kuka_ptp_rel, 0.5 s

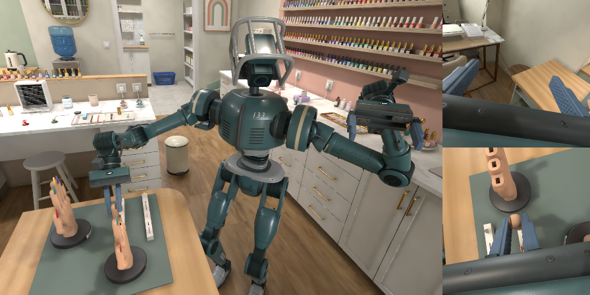R joints 59 43 -42 90 -105 78 -14, 588 -204 137, 40 44 -80, 74 -67 0, 16. L joints 18 74 46 131 -110 88 30, 378 423 444, 97 11 -23, 10 -99 -2, 110. Torso joints 383. Base. Camera 957 333 652, -79 -40 -46, -47 88 3

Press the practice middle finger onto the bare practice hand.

R: PTP_REL {A1 14.70, A2 -10.44, A3 -2.36, A4 -10.00, A5 -0.96, A6 7.69, A7 4.23}
R: GRIP(0.4)
L: PTP_REL {A1 0.02, A2 0.08, A3 -0.01, A4 0.01, A5 0.03, A6 -0.01, A7 0.06}
